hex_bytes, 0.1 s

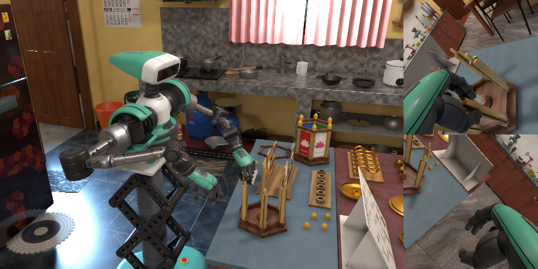R 3 700 1028, 0 100 0, 100 0 -5, 34, tips 15 22 124, 24 71 125, 6 71 125, -10 40 66, -21 39 60. L 177 842 1402, 13 99 -6, -44 11 89, 20, tips 17 -30 124, 21 -67 126, 4 -64 128, -10 -41 66, -22 -39 60. Base. Camera 1031, -1 40 92, 100 2 0

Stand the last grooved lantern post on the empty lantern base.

800800800800800800A38800800800800800800800800800800800800800800800800800800800800800A687F285380080D7C08008007927E5800800800800800800800800800
